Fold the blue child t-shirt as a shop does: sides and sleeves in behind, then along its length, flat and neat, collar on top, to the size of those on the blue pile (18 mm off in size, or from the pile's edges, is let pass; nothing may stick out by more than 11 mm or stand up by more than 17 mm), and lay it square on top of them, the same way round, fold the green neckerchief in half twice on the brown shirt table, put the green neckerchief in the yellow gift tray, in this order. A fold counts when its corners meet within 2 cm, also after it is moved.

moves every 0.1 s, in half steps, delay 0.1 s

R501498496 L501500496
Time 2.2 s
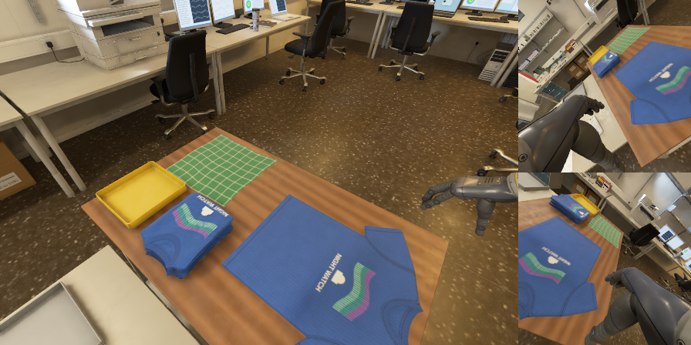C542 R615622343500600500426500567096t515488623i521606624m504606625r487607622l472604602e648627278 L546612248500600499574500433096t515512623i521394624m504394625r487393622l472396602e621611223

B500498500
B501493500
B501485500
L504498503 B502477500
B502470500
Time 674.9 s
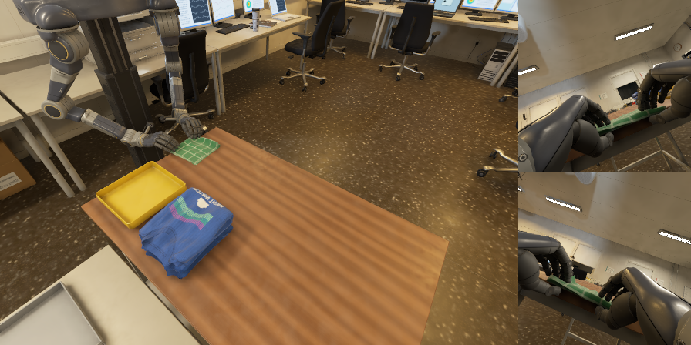C542 R404677482585550482542416466011t515535623i521560625m504562625r487559622l472561609e285633496 L419677502536550421458584534012t515467624i521440625m504439625r487440622l472438609e379633614

R502494500i500493498r500497499l500497500 L500496498t500497500i500503500m500503500
R500494500502500502500t501508497m500497499 L502494500500500502500m500501500r500505500l500505500
R500496500 L502494500t501490497i500505498m500502499r500505500
R502496498i499495499m500498500r500499500 L500496498t502484495i499509497m500504498l501504500
R502494498t500507498m500498500r500498500l500499500 L500496498502500500500r500503499
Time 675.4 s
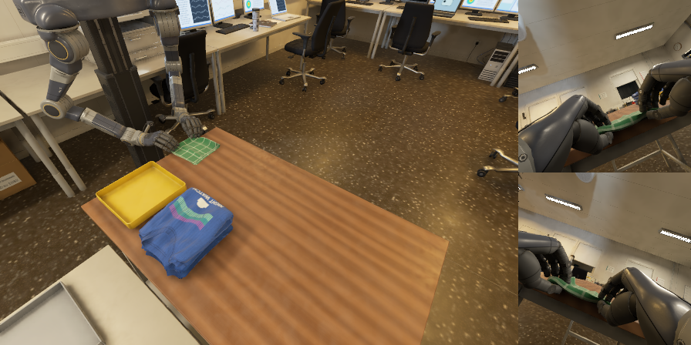C542 R405676482584551483543417465001t516542621i521557624m504558624r487556621l472558609e285633496 L420675501535550421457584534003t515461623i521444624m504443624r487446622l472443609e378633615

R502494498i499494499m500497500 L502494500m500503499
Rt501508497i500493498l500498500 Lt501489496m500503500l500501500
Rt501509497m500497499r500498500 Lt501488496i500508498r500501500l500501500
Ri500492497m500497499l501498500 Lm500503499r500501500
L500500500i500508497m500504499r500502500l500502500
Rt500510496m501497499r500499500 Lt501487495i500509497
Rl500499500 Ll500502500
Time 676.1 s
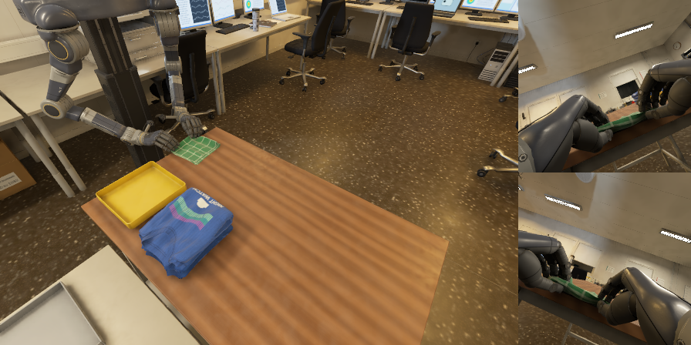C542 R405675482584551483543417465000t516542622i521557625m504556624r487553621l473555609e284633496 L420675501535551422457583535001t516461623i522445625m504445625r487448622l472447609e378632615

Lt501486495m501504499r500502500
Rm500497499 Li499509497
hold
Lm500504498l500501500
R500498500502500500500
L500498500500500502500
R500496500500500502500 L500496500t501485494
R500492500502500502500 L500492500502500502500
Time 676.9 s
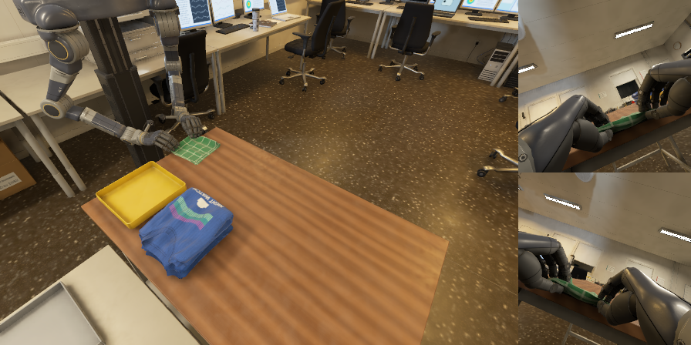C542 R405674482584552483544417465000t516542622i521557625m504556624r487553621l473554609e284632496 L420674501535551422456583535000t516461624i521445625m504446625r487449622l472449609e378632615

R500488500502500502500 L500490500
R500486500502500502500 L502486500502500502500
R500486498503500505500 L502484500503500505500m500504499
R502486498 L502484498
R502484498504500503500 L502484498504500503500
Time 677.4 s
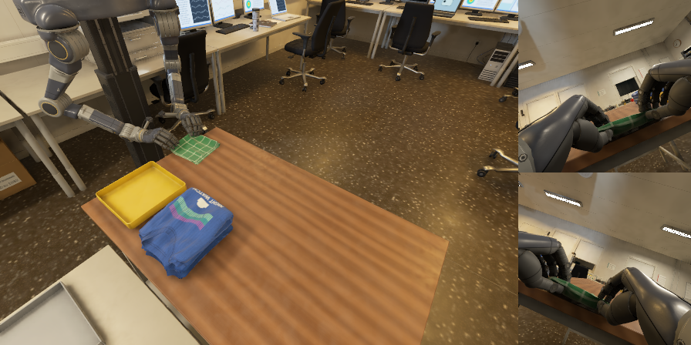C542 R405671482582554484546419463000t516542622i521557625m504556624r487553621l473554609e282631498 L420671500533554423454581537000t516461623i521445625m504446625r487450622l472449609e376631616

R503484496503500505500 L502484498503500505500i499510496r500501500
R503482494503500507500 L503482496503500507500
R505480495505500507500m500497499 L507480495505500507500
R507478495507500507500 L509478495507500507500
R507478495507500507500 L507478495507500507500
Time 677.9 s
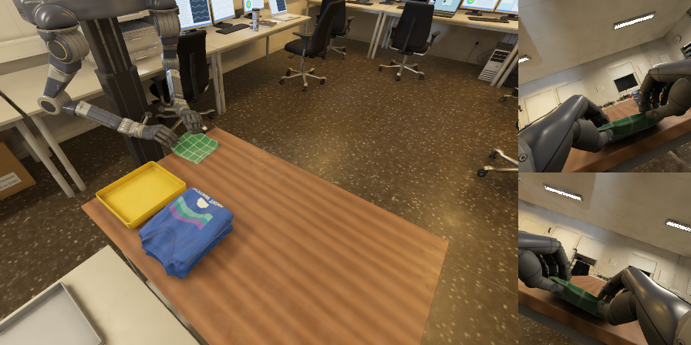C542 R407666481579560487551424459000t516542622i521557625m504556625r487553621l473554609e281629501 L422666499530560426449576541000t516461624i521445625m504446625r487450622l472449609e373629617

R507478493507500507500 L507478495507500509500
R507480493507500509500 L507478495507500509500
R507480495505500507500r500499500 L507480495505500507500
R503486496503500505500 L505486497503500505500
R502490498 L502492498
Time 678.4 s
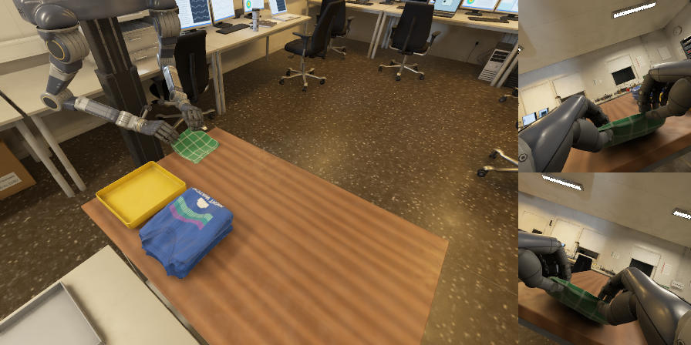C542 R408662479575565490555430456000t516541622i521557625m504556625r487552621l473554609e281629505 L423662498526565429444570544000t517461624i521445625m504446625r487450622l472449609e369628616

R502496498502500500500 L500496500502500502500
R500498500
R500498500500500500500 L500500500500500500500
hold
R500500500
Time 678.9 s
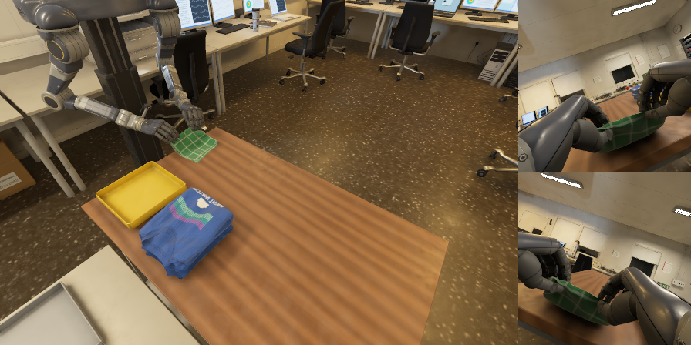C542 R409661479574566491556430455000t516541622i521557625m504556625r487552621l473554609e281629507 L423661498525566430444569545000t517460623i521445625m504446625r487450622l472449609e367628615

hold
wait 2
R502496498502500502500 L502494500
R505490497 L505490497502500502500
R507484493503500505500 L509486493505500505500
R509480491505500507500 L511480492505500507500
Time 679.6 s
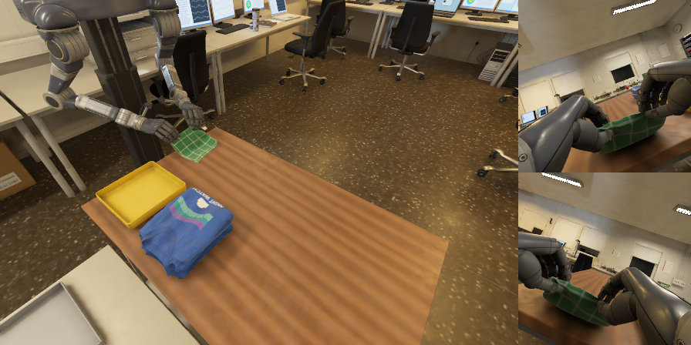C542 R409659479573568492558432454000t516541622i521557625m504556625r487552621l473554609e283629510 L425659497524568431442568546000t517460623i521445625m504446625r487450622l472449609e365628613

R514474488507500507500 L514472490505500509500
R516470488507500509500 L516470486507500509500
R516468486507500509500 L517468484509500507500
R519468485507500509500 L516466486507500509500
R517468484507500507500e565506553 L516468486507500509500e466506436
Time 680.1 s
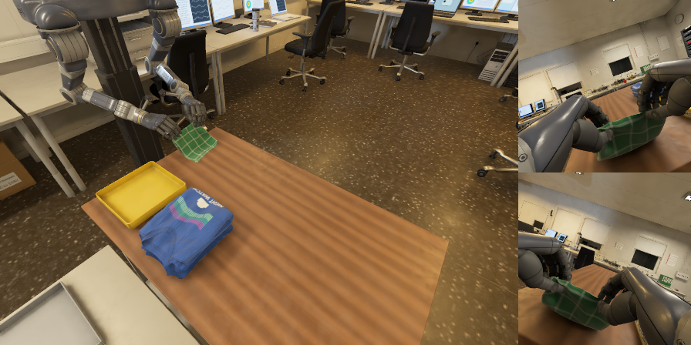C542 R414652475567574496563440450000t516541622i521557625m504556625r487552621l473554609e294630525 L429652494519574435437560550000t517460623i521445625m504446625r487450622l472449609e355630600

R514470486507500507500e561508538 L516470486505502507500e475508437
R514472488507500507500e551510522 L516472488505500507500e486510445
R514472488505500505500e545512507 L514472488505500507500e499512455
R514472488505500505500e535516493 L512472488503500505500e512516465
R514472488505500505500e530522478 L512472488503500505500e522520473
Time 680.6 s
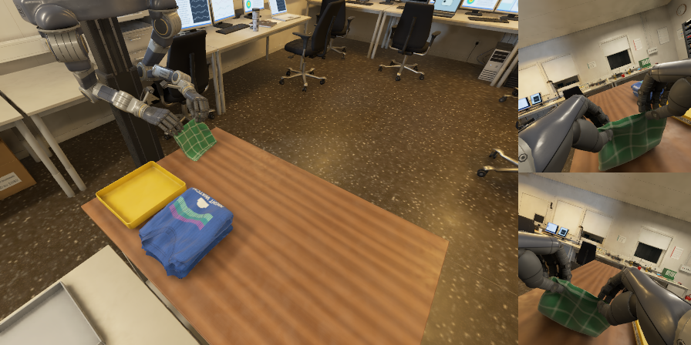C542 R418644472562578500566447447000t516541622i521557625m504556625r487552621l473554609e308633531 L433644490514578439434553553000t517460623i521445625m504446625r487450622l472449609e352633586

R512472488503500505500 L512472488503500505500
R512472488503500505500 L512470488503500505500
R510472487503500505500 L512472490503500505500
R510472487503500505500 L512474490503500505500
R510476487503500505500 L510474487503502505500
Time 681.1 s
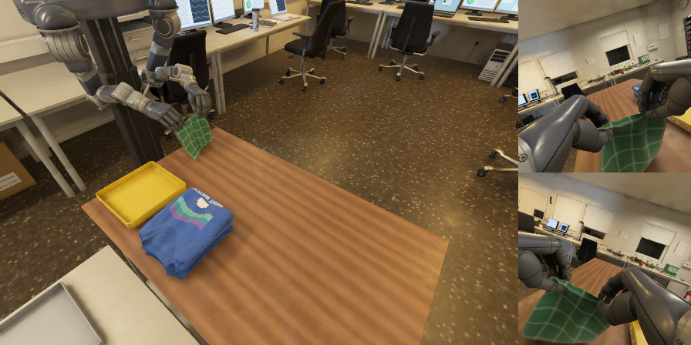C542 R421637468558581503569452445000t516541622i521557625m504556625r487552621l473554609e316639523 L436637487510581442431548554000t517460623i521445625m504446625r487450622l472449609e360638579

R510478487504500503500 L508476487503502505500
R508478487504500503500 L506478487501500504500
R504480486 L504480485502500502500
R499480482502500502500 L501480482504500503500
R497480479503500505500 L497480479
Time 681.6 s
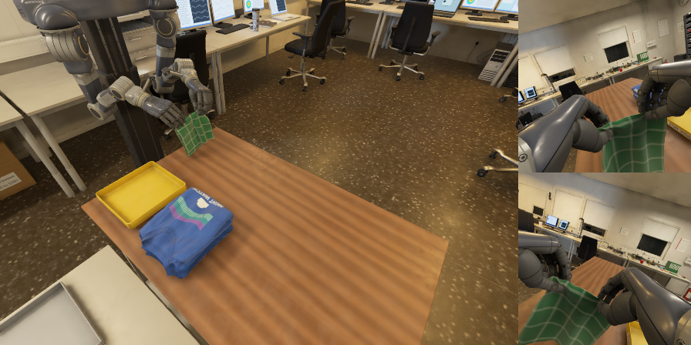C542 R423631464556583505570456444000t516541622i521557625m504556625r487552621l473554609e321644510 L438631483507583444430544556000t517460623i521445625m504446625r487450622l472449609e376644576

R496480475 L496480475502500502500
R492480472502500502500 L492482474501500504500
R490482472 L490484474501500504500
R489482470502500502500 L488484472502500502500
R487486470 L489484468502500502500e611478479
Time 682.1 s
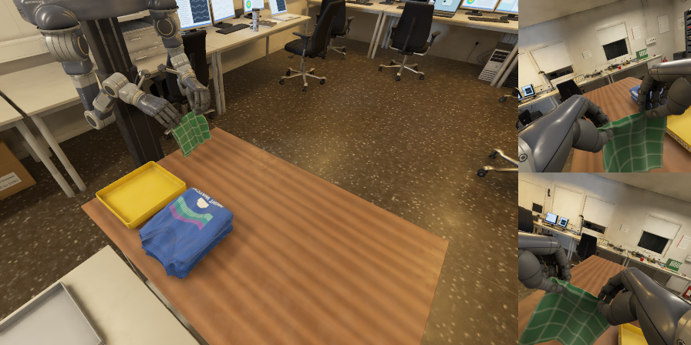C542 R421627456554584507571459443000t516541622i521557625m504556625r487552621l473554609e324647495 L436627475505584446429541557000t517460623i521445625m504446625r487450622l472449609e409645579

R487488468502500502500 L487486468e584478471
R487492468 L487490470502500502500
R487494470 L487494470
R487498470502500500500 L487496470
R487498470 L487498470
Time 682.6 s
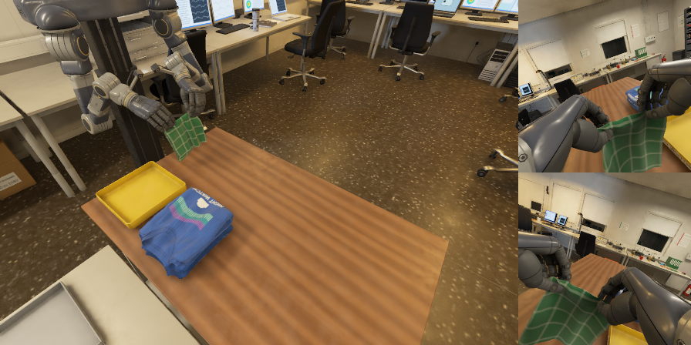C542 R418625447553585508572461442000t516541622i521557625m504556625r487552621l473554609e325647486 L433625466504585447428539557000t517460623i521445625m504446625r487450622l472449609e425640570

R485498467500500502500 L483498467500500502500
R483498465 L483498465
R482500463 L482498463
R480500462502500500500 L480498462
R478498462 L478500462502500500500
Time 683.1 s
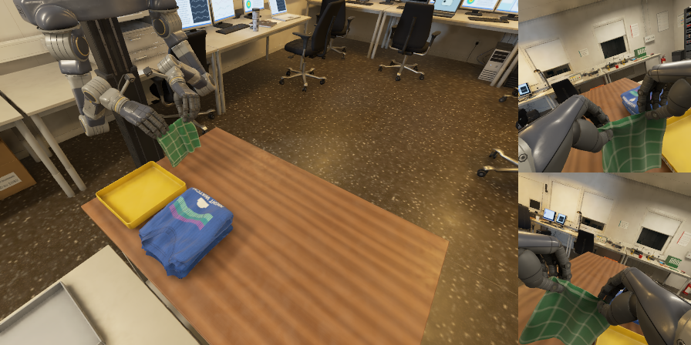C542 R414625437552585509572462442000t516541622i521557625m504556625r487552621l473554609e324646481 L429625456503585447428538557000t517460623i521445625m504446625r487450622l472449609e430636560

R478498460 L480498462e517478458
R478498460 L478498460e514478460
R478498460500500502500 L478498460e509480459
R478498460 L478498462500500502500
R478498460e486492472 L478498462
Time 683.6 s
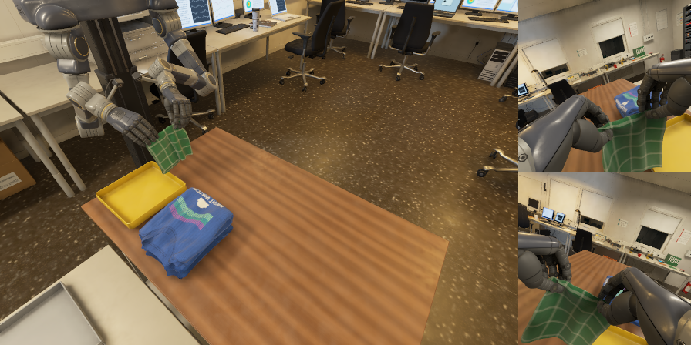C542 R408625426551586509573463442000t516541622i521557625m504556625r487552621l473554609e323644475 L423625444503586448427537558000t517460623i521445625m504446625r487450622l472449609e433631548

R478500462 L478500462
R480500462 L480498462
R479498464 L481498465
R481498467 L481498467
R483498469502500500500 L483498469
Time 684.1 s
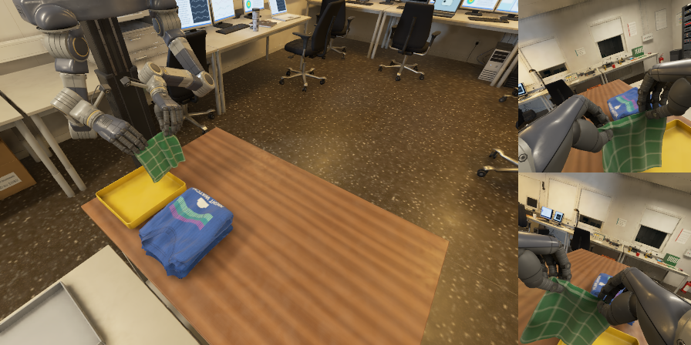C542 R403625415551586509573463442000t516541622i521557625m504556625r487552621l473554609e320642469 L418625433502586448427537558000t517460623i521445625m504446625r487450622l472449609e432626538

R485498469 L484498471500500502500
R484498471500500502500 L486498473
R486498473 L486498475
R488500476 L490498476500500500500e498482475
R489500478 L489500478e499482478
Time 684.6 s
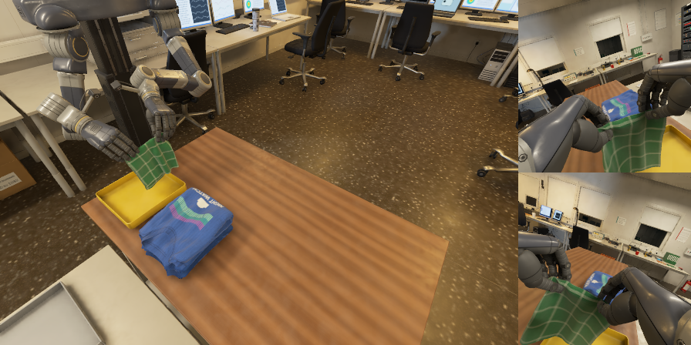C542 R399625406550586510573464442000t516541622i521557625m504556625r487552621l473554609e319640463 L414625425502586449427536558000t517460623i521445625m504446625r487450622l472449609e430622531

R489502478 L489502478
R489504478 L489506478500500502500
R491508478 L491506478
R491508478502500502500 L491508478
R491508478 L491508480500500500500
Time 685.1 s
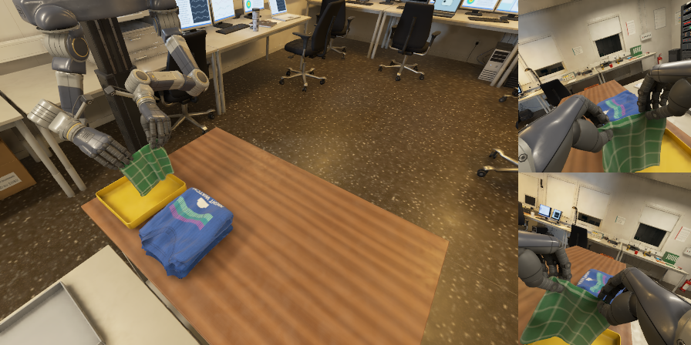C542 R397627399549586511573465442000t516541622i521557625m504556625r487552621l473554609e318639460 L412627418501586449427535558000t517460623i521445625m504446625r487450622l472449609e428619526

R491508480 L493508481
R493508483 L493508483
R492506485 L492508487
R494506487 L494506489500500502500
R495506491 L495504491
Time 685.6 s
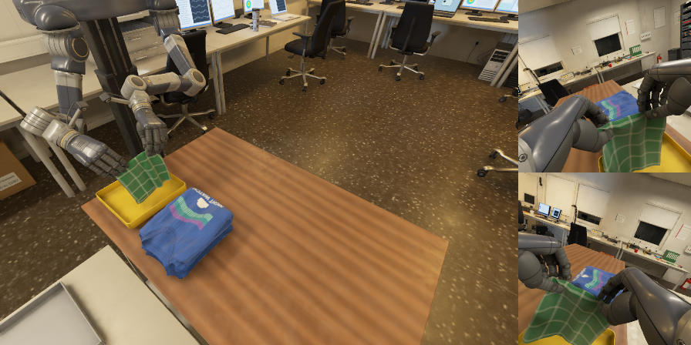C542 R395630394549586511574466442000t516541622i521557625m504556625r487552621l473554609e318638458 L410630413500586449426535558000t517460623i521445625m504446625r487450622l472449609e425617522

R497504495 L499502494
R498502498 L498500498
hold
hold
hold
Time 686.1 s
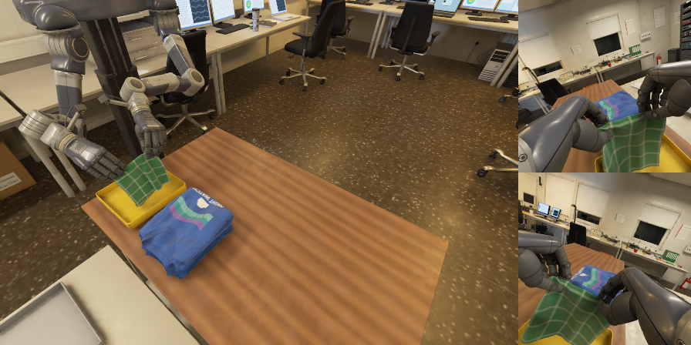C542 R394631393549586511573465442000t516541622i521557625m504556625r487552621l473554609e318638458 L409630411500586449426534558000t517460623i521445625m504446625r487450622l472449609e424617521

hold
hold
R499496504 L501498506
R499496506
hold
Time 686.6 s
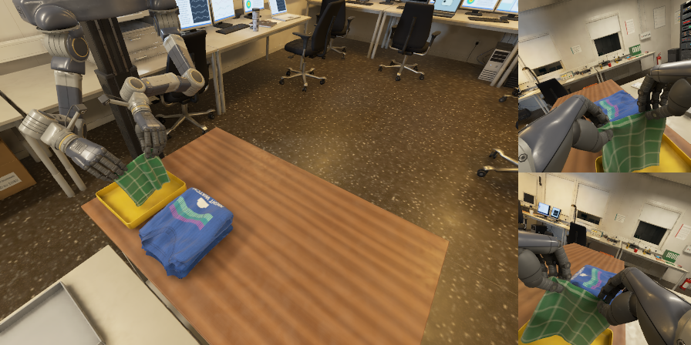C542 R394630393549586511574465442000t516541622i521557625m504556625r487552621l473554609e318638458 L409630412500586449426534558000t517460623i521445625m504446625r487450622l472449609e424617522

L499498504
hold
hold
R500498502
hold
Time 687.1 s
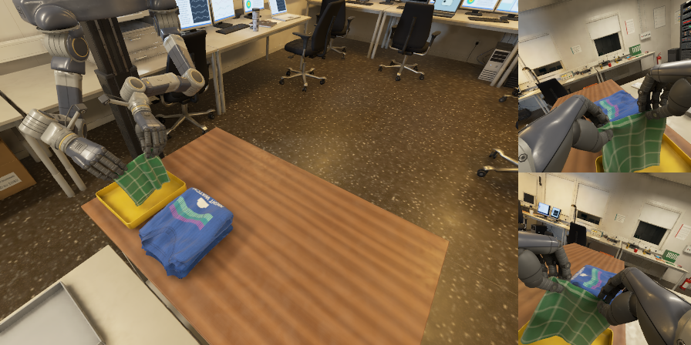C542 R394630393549586511573466442000t516541622i521557625m504556625r487552621l473554609e318638458 L409630412500586449426534558000t517460623i521445625m504446625r487450622l472449609e424617522

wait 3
R502498500 L502498502
R504498499 L506498499
R509496495 L511496496500500498500
R511496492 L513496492
R514496488498500498500 L514496490
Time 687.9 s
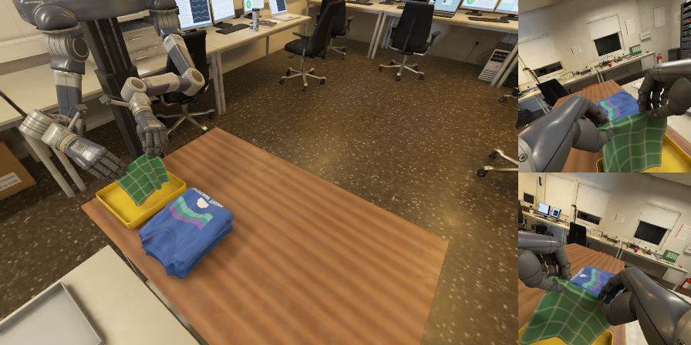C542 R396630391549586511574466442000t516541622i521557625m504556625r487552621l473554609e318637456 L411630410501586450427535558000t517460623i521445625m504446625r487450622l472449609e425616521

R516496488 L514498488498500500500
R516496488498502498500 L516496488496500497500
R516496488498502498500e500490486 L518496489
R516496488498500498500 L516496488
R512498490 L514496490498500498500
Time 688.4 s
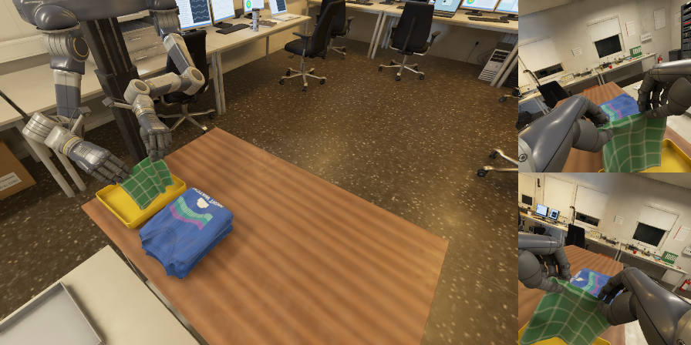C542 R401630387551586510573463442000t516541622i521557625m504556625r487552621l473554609e319635453 L416630406502586448427537558000t517460623i521445625m504446625r487450622l472449609e425614520

R511500492498500498500 L511498494
R511498492496500497500 L511500494498500498500
R509500491 L509500493
R509500493 L509500493498500498500
R509502495498500498500 L509502493496500497500
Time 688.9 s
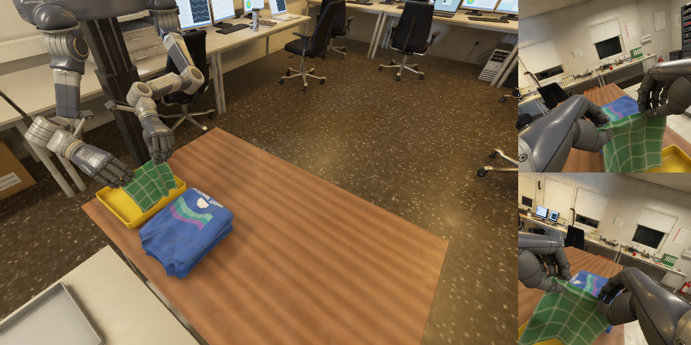C542 R404630384552585509572462442000t516541622i521557625m504556625r487552621l473554609e320633451 L419630403504585448428539558000t517460623i521445625m504446625r487450622l472449609e425613519

R507504495 L509504495
R505504497498500498500 L506504499498500500500
R502504498496500497500 L504502501
R500506502 L502506502498500498500
R497506504 L499508504e502498498
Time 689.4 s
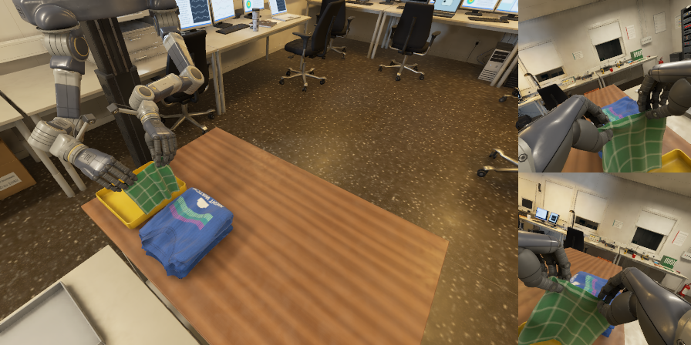C542 R405632383554584507571459443000t516541622i521557625m504556625r487552621l473554609e321634451 L420632402505584446429541557000t517460623i521445625m504446625r487450622l472449609e425613519

R497508504 L497508506
R497510506498500498500 L497508506498500500500
R495510507 L495510507498500498500
R495508507 L495510507
R493506507 L493508509498500500500
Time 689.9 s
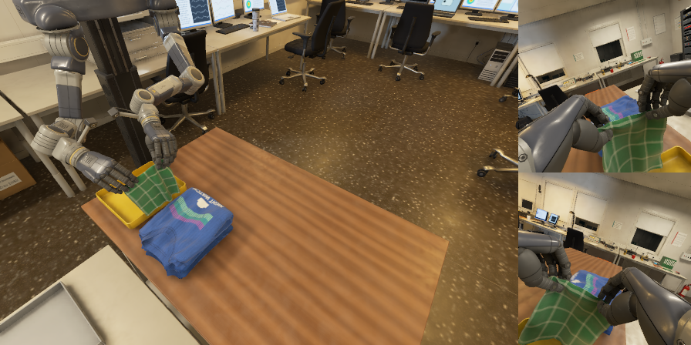C542 R405635384555583506571458444000t516541622i521557625m504556625r487552621l473554609e321636454 L420635403506584445429542557000t517460623i521445625m504446625r487450622l472449609e425614520

R493506509498500500500 L493506509
R490504511498500498500 L492504511
R488504512 L490504513498500498500
R488504512 L488504514
R488504512 L486506514
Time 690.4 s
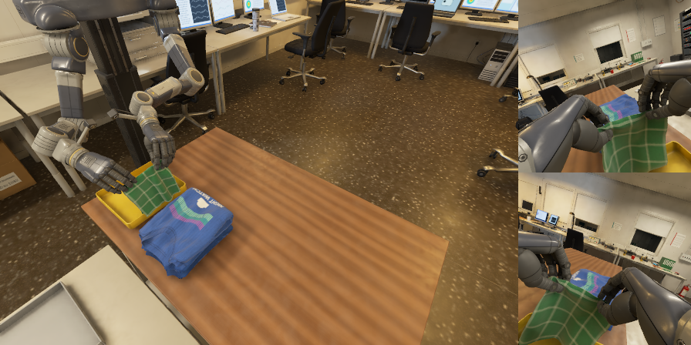C542 R402637386556583506570457444000t516541622i521557625m504556625r487552621l473554609e320638458 L417637405507583444430544556000t517460623i521445625m504446625r487450622l472449609e424617521

R486504512498500500500 L488504512
R486504512 L488502512
R488502514 L488504514
R488502512 L488504514
R486504514 L488502514
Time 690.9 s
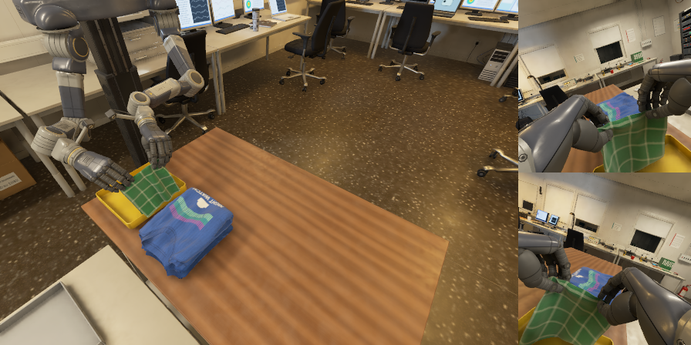C542 R398638388556583505570456444000t516541622i521557625m504556625r487552621l473554609e319640462 L413638408507583444430544556000t517460623i521445625m504446625r487450622l472449609e423619523

R486504514 L486502514
R486502514 L486504514
R486502512 L488504514
R488502512 L488502512
R490500511 L490500511
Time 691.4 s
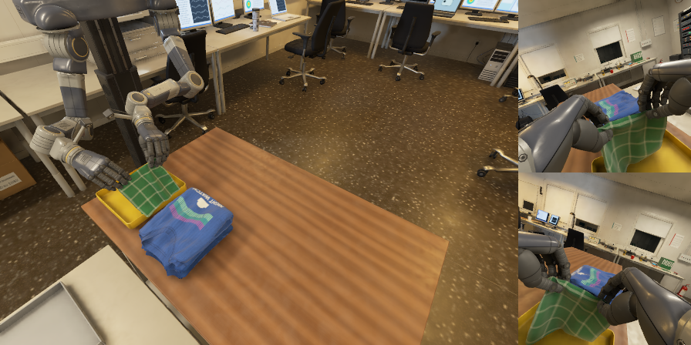C542 R395639391556583505570456444000t516541622i521557625m504556625r487552621l473554609e319641465 L410639410507583444430544556000t517460623i521445625m504446625r487450622l472449609e423621524

R493500509 L493500509
R495500505 L495500507
hold
R499498504
hold
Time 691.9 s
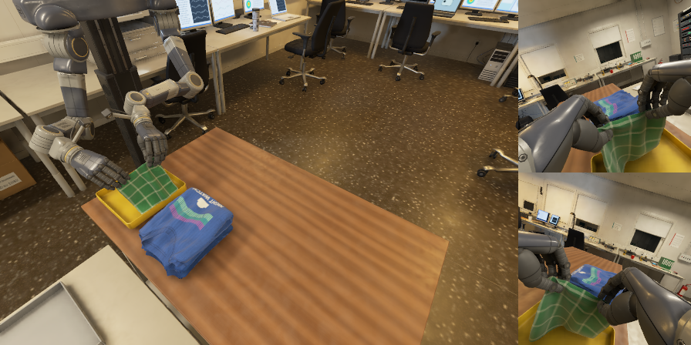C542 R394640392556583505570456444000t516541622i521557625m504556625r487552621l473554609e319642467 L409640411507583444430544556000t517460623i521445625m504446625r487450622l472449609e422621525

hold
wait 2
R500498502
L502498502
R502498500 L504498501
R506498499 L506498499498500498500
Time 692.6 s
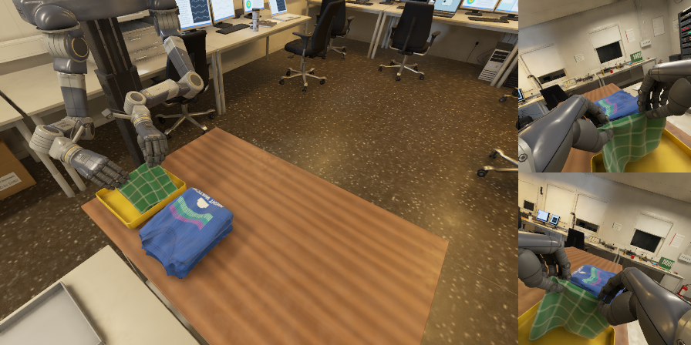C542 R394640392556583505570456444000t516541622i521557625m504556625r487552621l473554609e319642467 L409640411507583444430544556000t517460623i521445625m504446625r487450622l472449609e422621525

R509498495498500498500 L509498495e507492495
R511498492 L511500494
R514500490498500498500 L513498492498500498500
R513500492498500498500 L513498492496500497500
R511498492498500498500 L513498492
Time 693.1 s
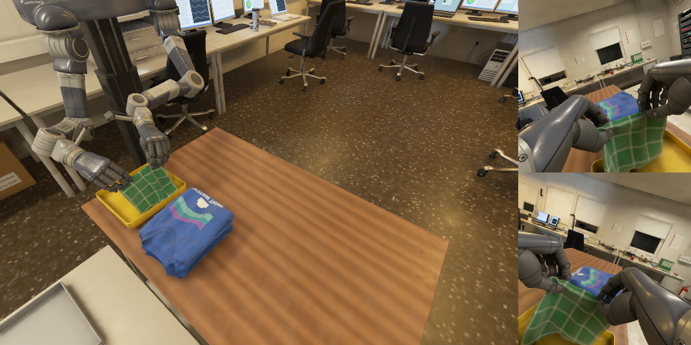C542 R397640389557582505570454445000t516541622i521557625m504556625r487552621l473554609e320641464 L412640408509582443431546556000t517460623i521445625m504446625r487450622l472449609e423620524

R511498494498500498500 L511498494498500498500
R509500495496502497500 L509500495498500498500
R507500497 L507500497498500498500
R507502497498500498500 L509500497496500497500
R507502497 L509502497
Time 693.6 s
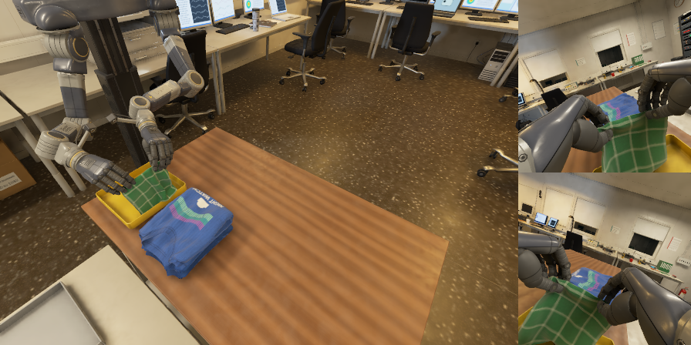C542 R400640387559581503569452445000t516541622i521557625m504556625r487552621l473554609e320641463 L415640406510581442432548555000t517460623i521445625m504446625r487450622l472449609e423619523

R507502497498500498500 L506504499498500498500
R504502499496500497500 L504502499
R502502500 L502504500
R502504500 L502504502498500500500
R502504502 L501504504
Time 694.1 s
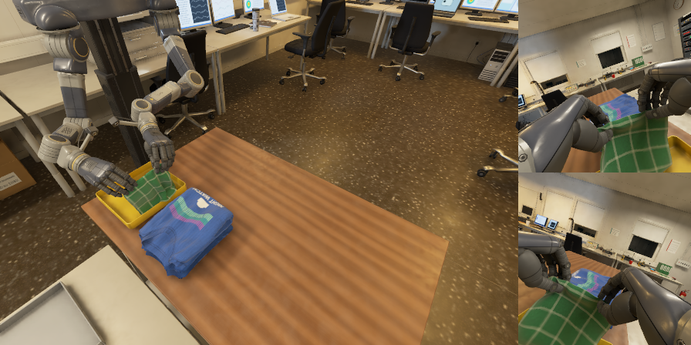C542 R401642386560580502568450446000t516541622i521557625m504556625r487552621l473554609e321641463 L416642405511580441432550554000t517460623i521445625m504446625r487450622l472449609e423619523

R499504504 L501504504
R497506504 L499506504
R497506504 L497508504
R497506504502500500500 L497508506
R497508506e492498499 L497506506502500502500
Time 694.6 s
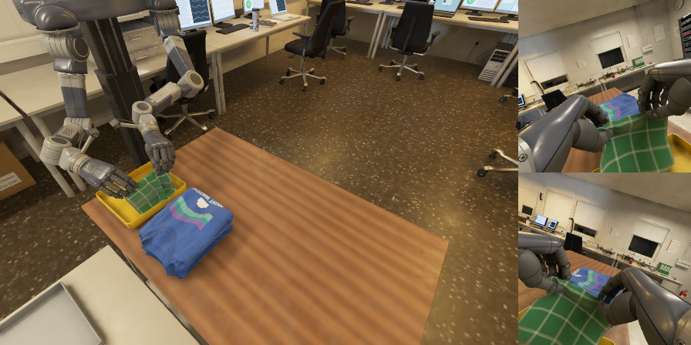C542 R401644387560580502568451446000t516541622i521557625m504556625r487552621l473554609e321641464 L416644405511580441432550554000t517460623i521445625m504446625r487450622l472449609e423620524

R495508505 L497506506
R495506505500500502500 L497506506
R495506507502500502500 L495508507502500500500
R495508507502500502500 L495508507502500502500
R493508509502500502500 L493508509502500502500
